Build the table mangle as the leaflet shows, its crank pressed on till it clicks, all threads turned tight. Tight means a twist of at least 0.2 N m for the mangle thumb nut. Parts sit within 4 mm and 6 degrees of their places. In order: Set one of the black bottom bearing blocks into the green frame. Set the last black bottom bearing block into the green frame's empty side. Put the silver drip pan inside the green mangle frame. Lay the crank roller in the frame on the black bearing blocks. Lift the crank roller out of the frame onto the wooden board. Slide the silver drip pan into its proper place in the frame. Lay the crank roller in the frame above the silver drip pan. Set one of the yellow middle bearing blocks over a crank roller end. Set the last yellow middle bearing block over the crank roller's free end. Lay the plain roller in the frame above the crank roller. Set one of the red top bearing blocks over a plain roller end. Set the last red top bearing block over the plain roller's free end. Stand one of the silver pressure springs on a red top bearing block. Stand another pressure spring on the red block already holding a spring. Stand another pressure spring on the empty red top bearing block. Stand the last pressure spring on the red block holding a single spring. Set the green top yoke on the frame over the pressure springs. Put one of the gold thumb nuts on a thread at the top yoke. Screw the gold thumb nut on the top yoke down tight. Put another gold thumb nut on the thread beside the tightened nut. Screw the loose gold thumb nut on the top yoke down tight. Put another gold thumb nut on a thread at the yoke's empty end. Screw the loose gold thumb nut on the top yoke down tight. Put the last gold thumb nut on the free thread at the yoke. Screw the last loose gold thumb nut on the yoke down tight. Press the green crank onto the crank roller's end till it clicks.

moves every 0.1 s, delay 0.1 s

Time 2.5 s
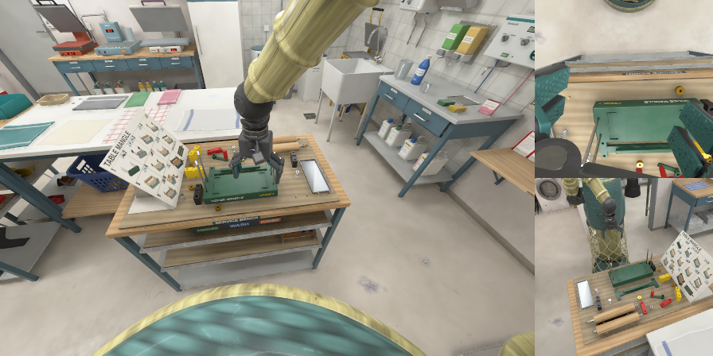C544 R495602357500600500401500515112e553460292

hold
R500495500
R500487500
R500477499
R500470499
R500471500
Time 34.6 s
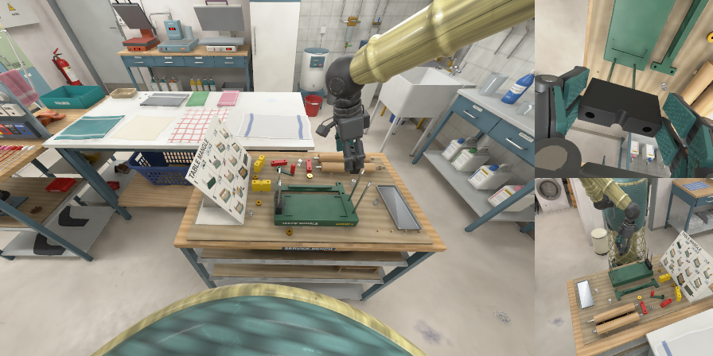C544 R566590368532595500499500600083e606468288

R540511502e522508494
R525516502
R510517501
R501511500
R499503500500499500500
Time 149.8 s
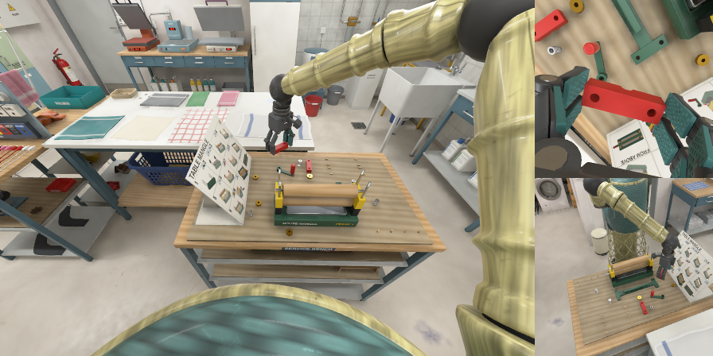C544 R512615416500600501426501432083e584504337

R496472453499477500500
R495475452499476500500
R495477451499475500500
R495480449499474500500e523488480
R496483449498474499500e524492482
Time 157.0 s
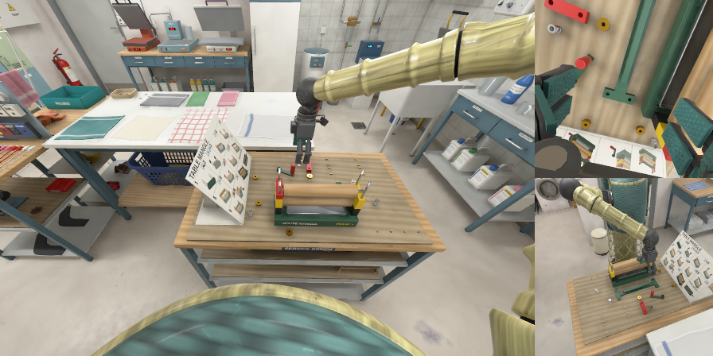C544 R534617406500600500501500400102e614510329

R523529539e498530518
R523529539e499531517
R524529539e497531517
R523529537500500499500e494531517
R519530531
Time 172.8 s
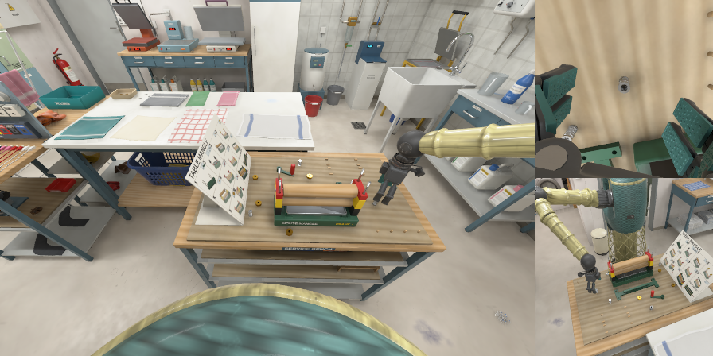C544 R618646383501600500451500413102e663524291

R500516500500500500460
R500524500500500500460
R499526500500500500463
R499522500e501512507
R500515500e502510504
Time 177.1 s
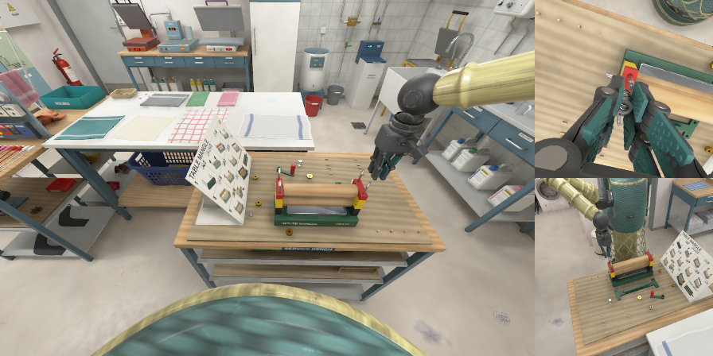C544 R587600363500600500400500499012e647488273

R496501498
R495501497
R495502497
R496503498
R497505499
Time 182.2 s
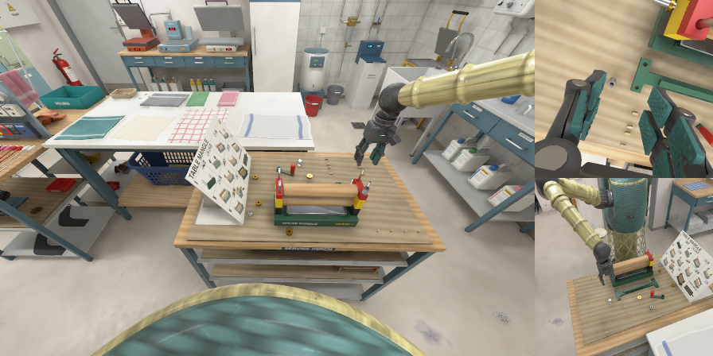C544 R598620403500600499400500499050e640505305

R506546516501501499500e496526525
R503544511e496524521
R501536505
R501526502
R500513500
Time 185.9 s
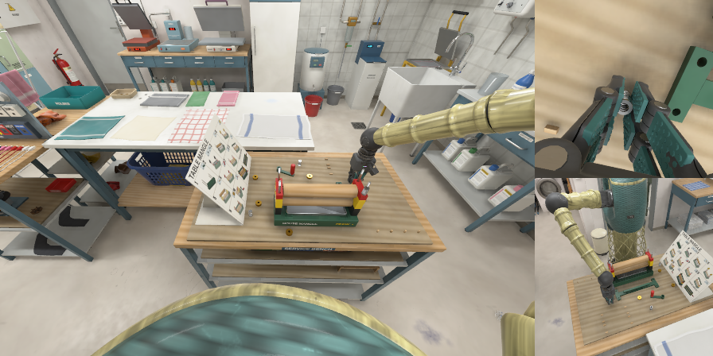C544 R601660410501600500400501499012e636526324

R500500500500500500497
R500500500500500500505
R500493500
R499482499
R499468499e503485489
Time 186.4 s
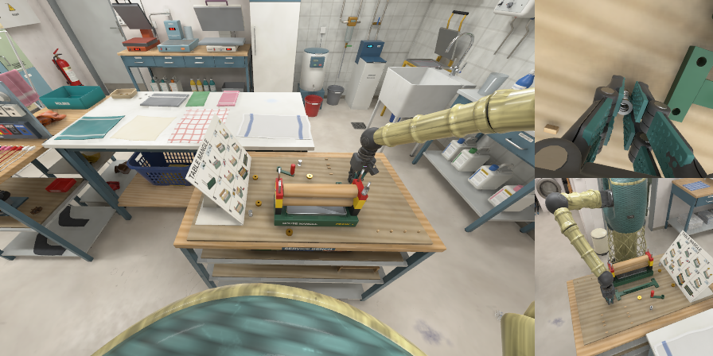C544 R601659410501600500400501499012e637526323

R499456499e504479484
R499447500e503475482
R499444499e502474481
R496446494e502474479
R492448486e502473476
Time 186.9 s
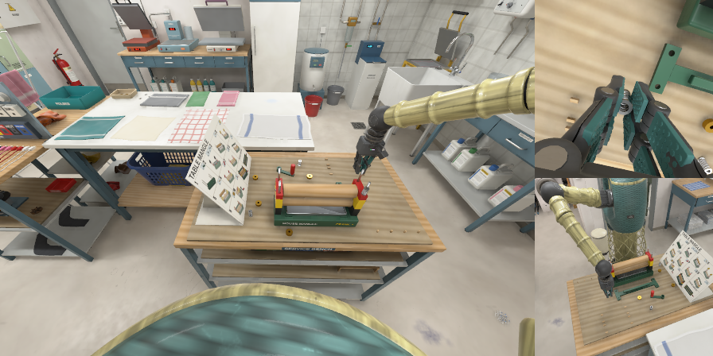C544 R601636410501600500400501499012e638514315

R487453476e502471472
R482459466e502471470
R479465461e503473468
R478467459e503475468
R478469460e503477468
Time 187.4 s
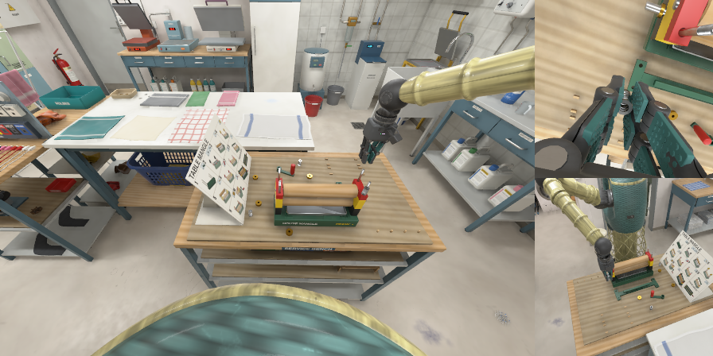C544 R594612396501600501400501499012e640498299

R479470461e502479469
R483479467e502485476
R488492478
R493501489
R497503496
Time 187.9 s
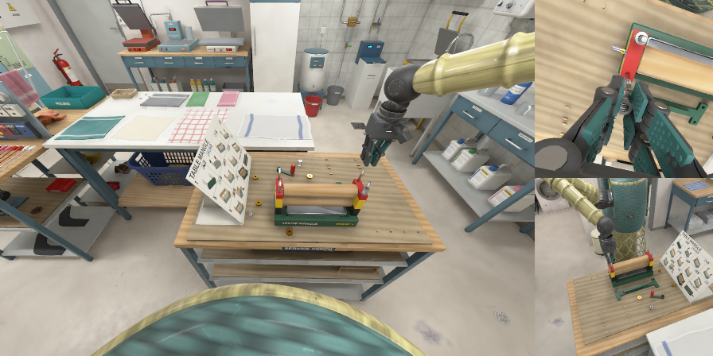C544 R585599378501600501400501499012e642489285

R499501499
hold
hold
hold
hold
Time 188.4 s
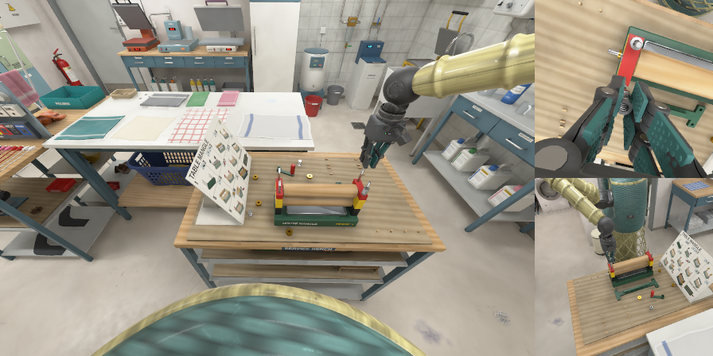C544 R585600377501600500400501499012e641489285

hold
R500501500
R500503500500500501500
R500505500
R500506499
R499506499499500500500
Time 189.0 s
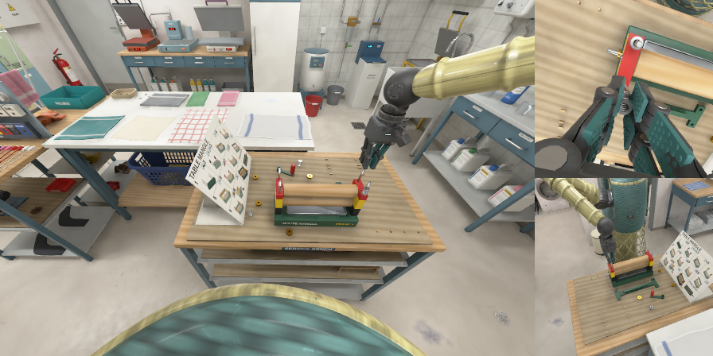C544 R585601377500600500400500499012e642489285

R499505500
R499505500
R500505500
R500505500
R499505500
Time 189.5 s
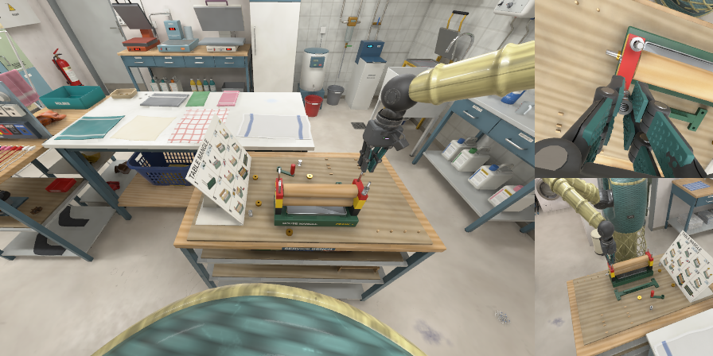C544 R585605377500600499400500499012e642490287

R499506500
R500506500
R500506500
R499505500
R499505500e503504502
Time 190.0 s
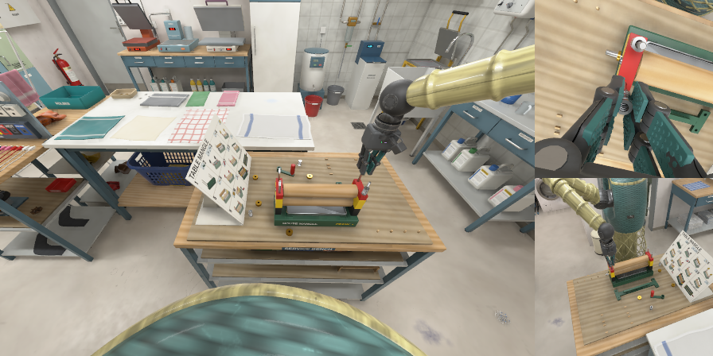C544 R585608377500600499400500499012e641491288

R499505500
R500504500
hold
hold
hold
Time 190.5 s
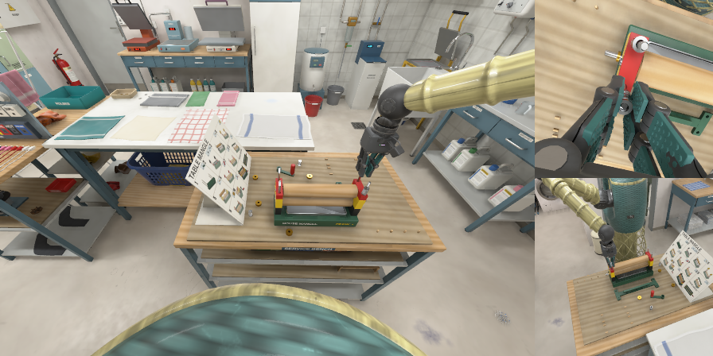C544 R585610377500600499400500499012e642492289

hold
R500507500
R500513500
R499515500
R499512500
R499510499
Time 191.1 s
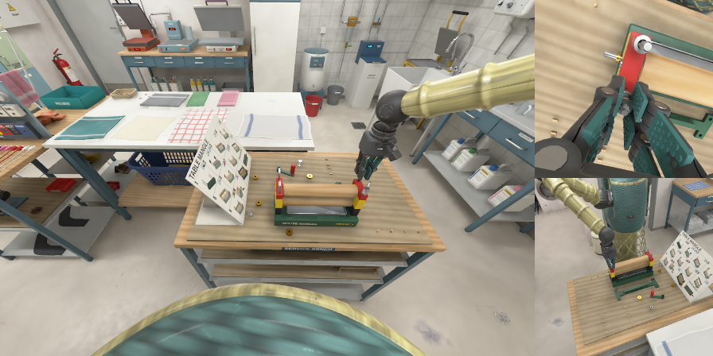C544 R585615377500600499400500499012e641493291

R500508499
R500505500
hold
hold
hold
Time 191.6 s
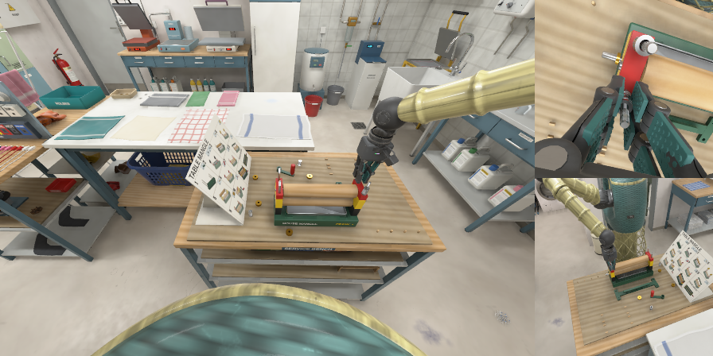C544 R585618377500600499400500499012e641494293

R500500500500500500538
hold
hold
hold
hold
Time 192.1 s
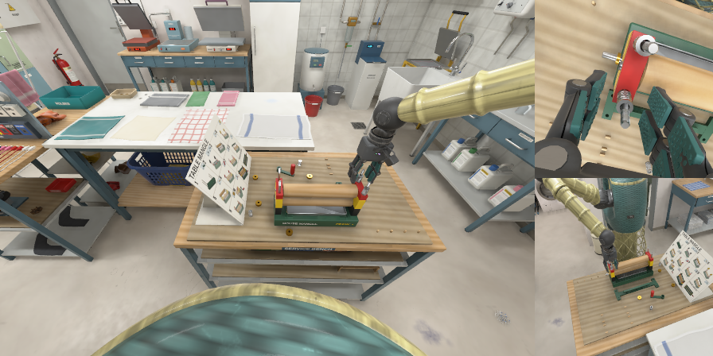C544 R585618377500600499400500499050e641494293

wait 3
R499488500e503499494
R499477502
R497476516
R493484532
R490500545e484510532
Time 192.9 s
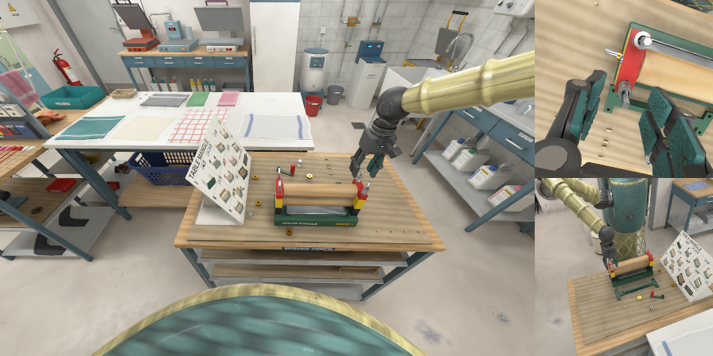C544 R584611380499600499400499499050e640493292

R490514551e482517541
R490521551501500500500e479520544
R487521550e477521543
R482521549e475523542
R478521548e472524541
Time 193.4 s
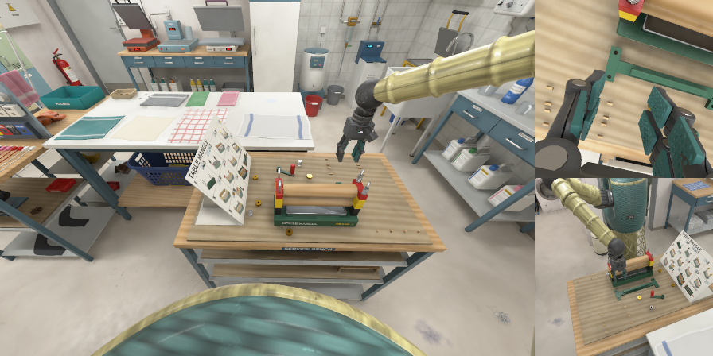C544 R578617405499600499400499499050e629501312

R474521546e470524539
R470521543e468525538
R465521539e465525536
R462522536e464525533
R460521535502500499500e462525531
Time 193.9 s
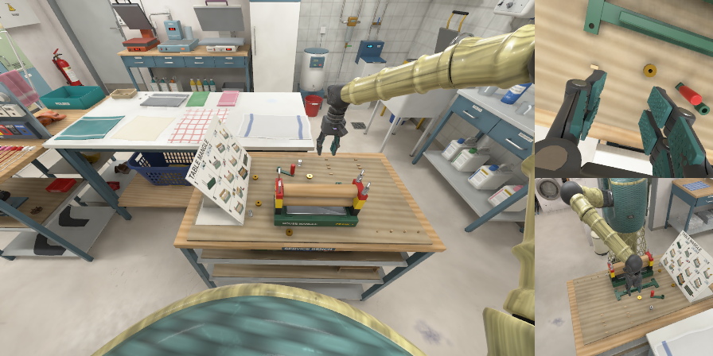C544 R563628428500600499400500499050e612515333

R460521533e462526528
R464524528e466528525
R471526523
R483525514
R493522506
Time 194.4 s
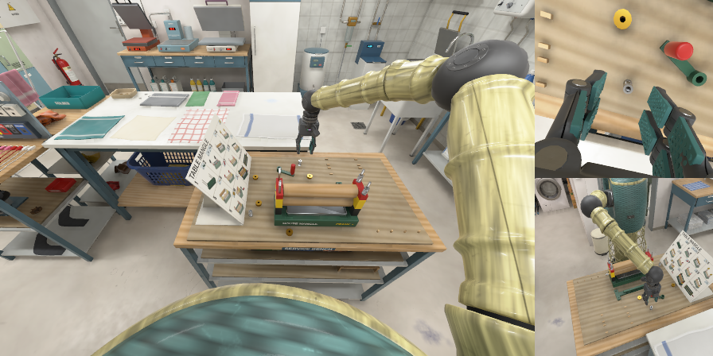C544 R543640444500600499400500499050e593530347

R499513501
hold
hold
hold
hold
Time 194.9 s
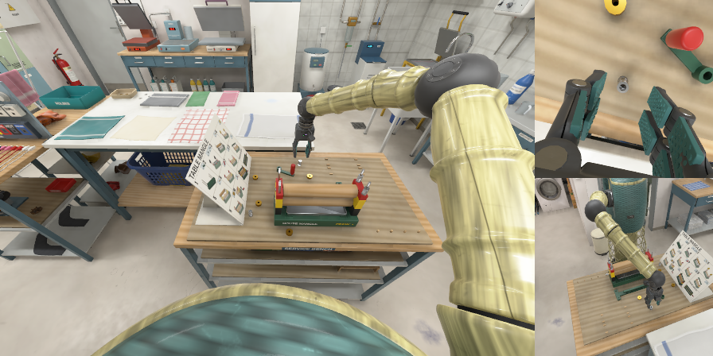C544 R541646445500600500400500499050e591533349

hold
R499508500500500500492
R499517500
R500525500
R501526501e500517505
R501523500
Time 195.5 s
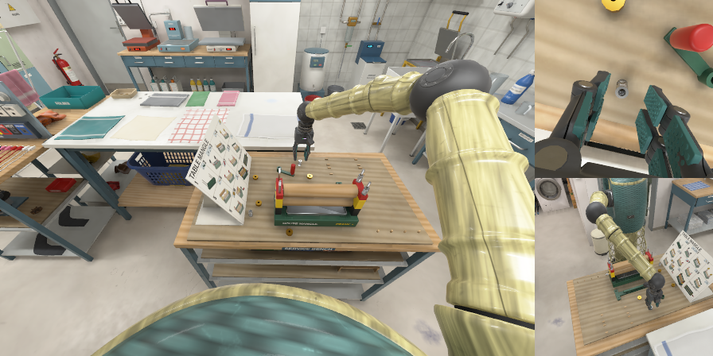C544 R541653445500600500400500499042e590537351

R501517500
R499509499
R499503499
hold
hold
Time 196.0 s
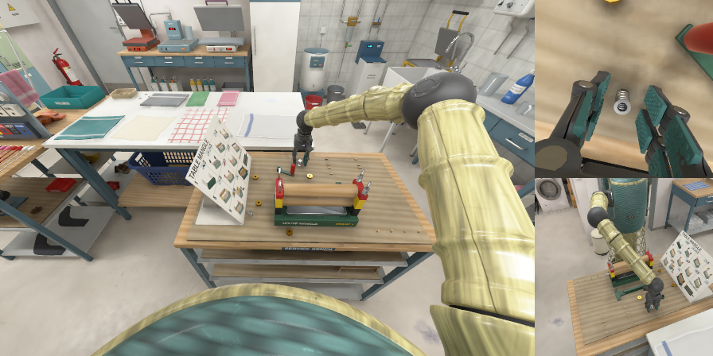C544 R541660446500600500400500499042e589542352

R500500500500500500467
hold
hold
hold
hold
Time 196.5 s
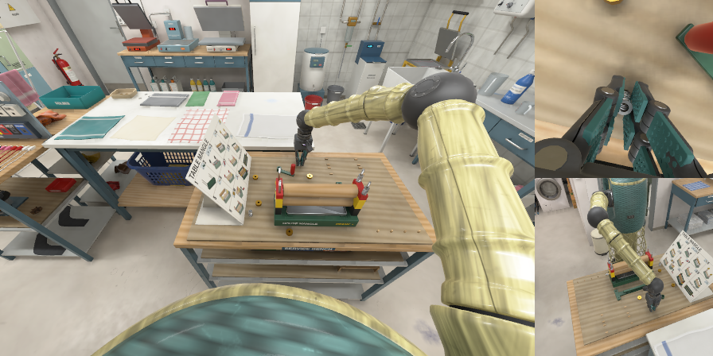C544 R542660446500600500400500499011e589542352

hold
R500488499500500500497
R499476498
R496462493e506475491
R492457486
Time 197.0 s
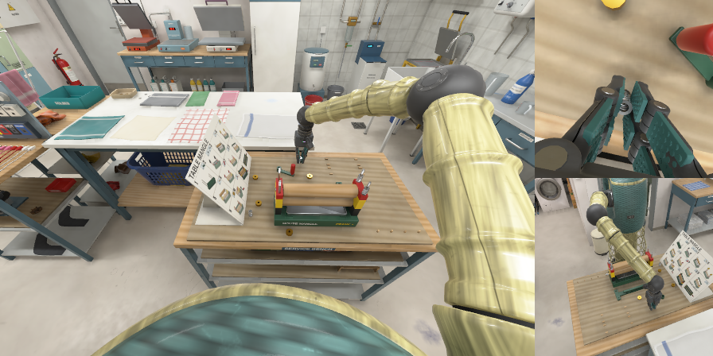C544 R541654445500600500400500499011e590538351

R488459474
R483464463
R481467459e506460480
R480469458e505463479
R480470457e503464479
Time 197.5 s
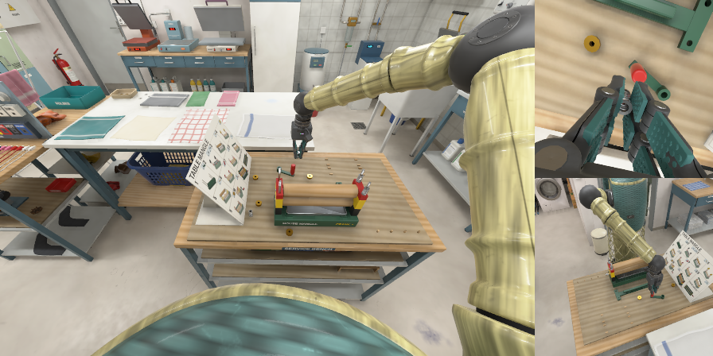C544 R534634428500600501400500499011e593518342

R480470457e501465478
R480469457e500466477
R480470457e500468477
R480470458e499469477
R480470458e499470476
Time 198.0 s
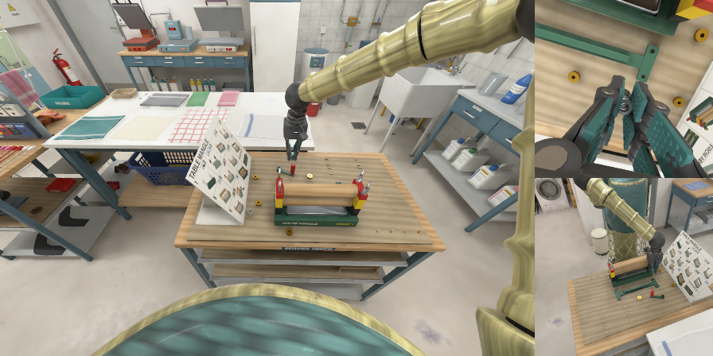C544 R524618405500600501400500499011e594498330

R480470457e498472475
R480470457e498473475
R481471459e498475475
R482474462e498478477
R487486472e497486486
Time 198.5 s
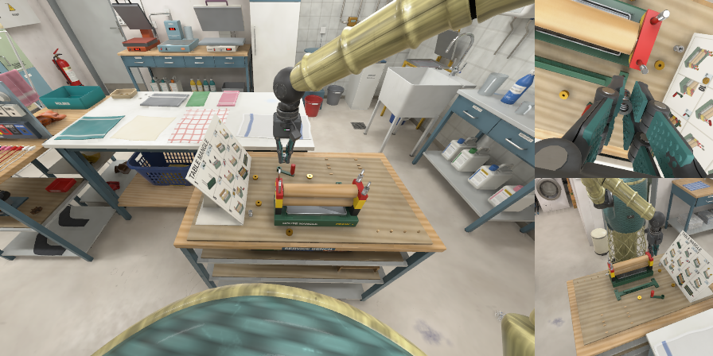C544 R515602383500600501400500499011e593482316

R491498483e497494495
R496503493
hold
hold
hold
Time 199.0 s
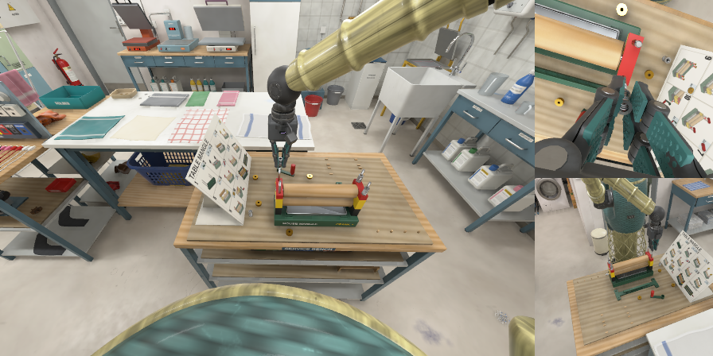C544 R512600376500600500400500499011e592478311

R499500500
hold
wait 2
R500501500
R500504500
R500506500
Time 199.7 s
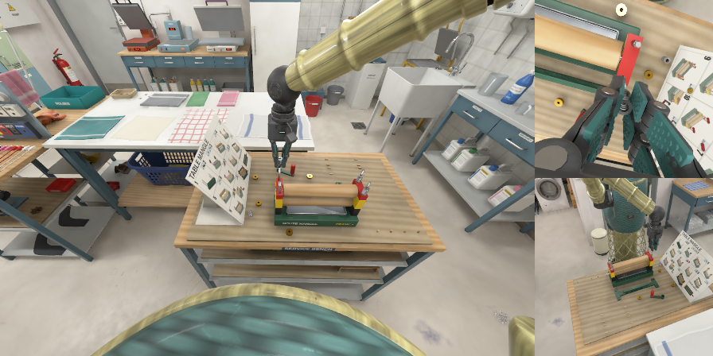C544 R512600376500600500400500499011e592478312

R500506499
R500505499
R500505500
R499505500
R499506500
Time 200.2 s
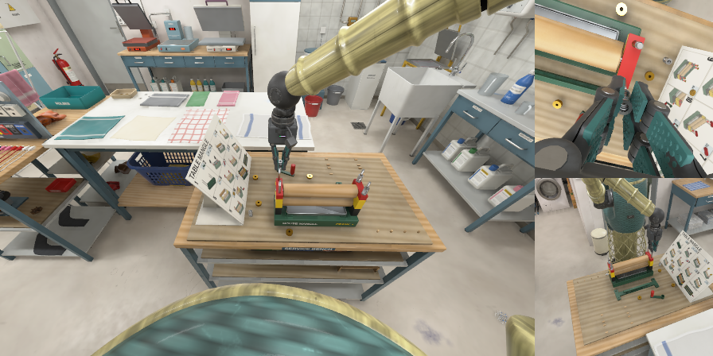C544 R512603376500600500400500499011e591479313

R500506500
R500505500
R500505500500500501500
R500505500
R500506500
